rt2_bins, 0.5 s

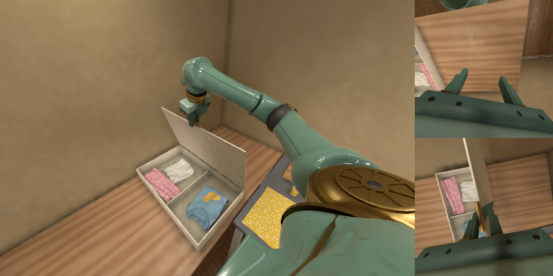R 518 -351 369, 31 -10 -95, 7 -99 13, 20. L 407 254 301, 7 -10 -99, 27 96 -7, 70. Base. Head -42 36. Camera 112 -59 650, 60 -54 -59, -67 -74 0

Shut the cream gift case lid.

0 125 167 113 106 127 130 208 128 128 128 128 128 128 94 128 128 128 128 128
